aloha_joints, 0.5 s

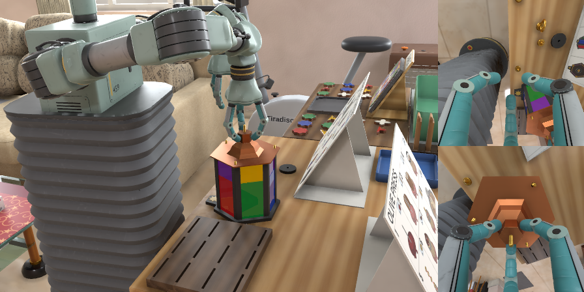R joints 106 17 -105 106 -104 91 -55, 443 -28 978, 0 0 -100, 39 -92 0, 34, tips 0 -25 146, 22 12 146, -21 12 146. L joints 86 46 -73 138 -127 127 67, 341 190 993, 0 0 -100, 93 36 0, 40, tips 0 28 146, 24 -14 147, -24 -14 147. Torso joints 360. Base. Camera 664 -1075 1412, -25 88 -40, 97 24 -6
[1.493, 0.807, -1.273, 2.400, -2.222, 2.221, 1.177, 0.28, 0.000, 0.028, 0.146, 0.024, -0.014, 0.147, -0.024, -0.014, 0.147, 1.857, 0.298, -1.840, 1.847, -1.822, 1.585, -0.953, 0.24, 0.000, -0.025, 0.146, 0.022, 0.012, 0.146, -0.021, 0.012, 0.146, 0.360, 0.000, 0.000, 0.000]

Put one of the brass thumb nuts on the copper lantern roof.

[1.345, 0.615, -1.416, 2.289, -2.423, 2.116, 1.249, 0.27, 0.000, 0.027, 0.146, 0.023, -0.014, 0.147, -0.024, -0.014, 0.147, 1.990, 0.469, -1.827, 1.927, -1.746, 1.671, -1.093, 0.31, 0.000, -0.029, 0.147, 0.026, 0.015, 0.147, -0.026, 0.015, 0.147, 0.360, 0.000, 0.000, 0.000]
